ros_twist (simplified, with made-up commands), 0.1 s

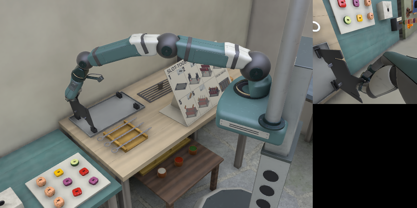R 801 233 189, 43 -46 -77, 20 89 -42, 0, tips 15 40 124, 20 54 126, 4 51 125. Base. Camera -146 1130 1042, 40 -70 -59, -88 -48 -2

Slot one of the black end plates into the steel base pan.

twist: {linear: {x: -0.004, y: -0.010, z: 0.001}, angular: {x: 0.00, y: 0.00, z: 0.00}}
gripper: {position: 0.000}
thumb: {thumb_x: 0.000, thumb_y: 0.000, thumb_z: 0.000}
index: {index_x: 0.000, index_y: 0.000, index_z: 0.000}
middle: {middle_x: 0.000, middle_y: 0.000, middle_z: 0.000}
cmd_vel: {linear: {x: 0.000, y: 0.000}, angular: {z: 0.00}}
